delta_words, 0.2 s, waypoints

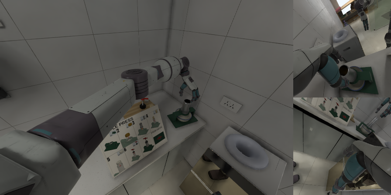R 352 729 27, 0 100 -1, -29 1 96, 119, tips 21 -14 152, 30 130 154, 6 130 154. L 309 502 638, -1 100 2, -69 -2 73, 72, tips 21 -12 153, 30 -104 155, 6 -104 154. Base. Head 18 38. Camera 754, 0 62 78, 100 0 0

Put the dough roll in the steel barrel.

R left 1 away 1 tipaway 0t500500500i500500500m500500500 L left 37 up 1 away 14 tipnear 1 ccw 12 tipright 1 open 1t500500500i500500500m500500500 B500500500
